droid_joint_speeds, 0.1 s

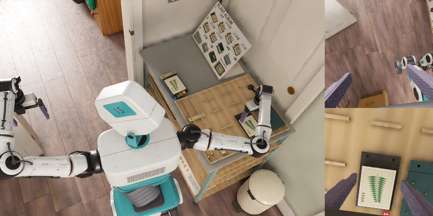R joints 93 119 -87 90 -92 96 -36, 171 -683 65, 0 0 -100, 13 -99 0, 102. L joints 10 134 5 98 135 -98 9, 324 432 313, 0 0 -100, 0 -100 0, 128. Torso joints 316. Base. Camera -442 99 1476, 49 -19 -85, -30 -95 4

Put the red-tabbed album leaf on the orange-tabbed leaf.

[-0.02, 0.03, -0.23, 0.04, 0.01, -0.25, 0.03, 0.20, 0.00, 0.00, 0.00, 0.00, 0.00, 0.00, 0.00, 0.00, 0.000, 0.000, 0.000, 0.00]
